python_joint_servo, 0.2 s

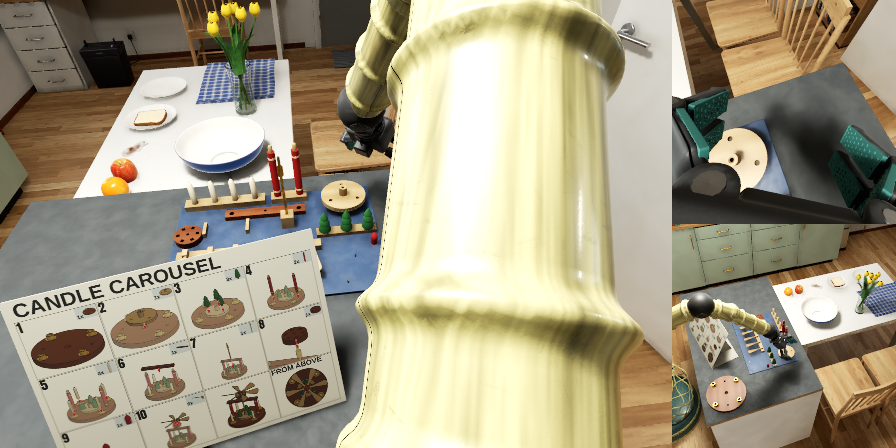R joints 125 14 8 88 84 21 -68, 965 -355 158, 57 -25 -78, -54 -83 -13, 112. Torso joints 741. Base. Camera 158 -214 698, 73 -3 -69, -8 -100 -4
arm.servo_j([2.180, 0.251, 0.136, 1.530, 1.460, 0.374, -1.181])
arm.gripper.move(0.112)
torso.move(0.741)
base.move(0.000, 0.000, 0.000)

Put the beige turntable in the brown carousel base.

arm.servo_j([2.111, 0.298, 0.293, 1.446, 1.541, 0.544, -1.115])
torso.move(0.743)
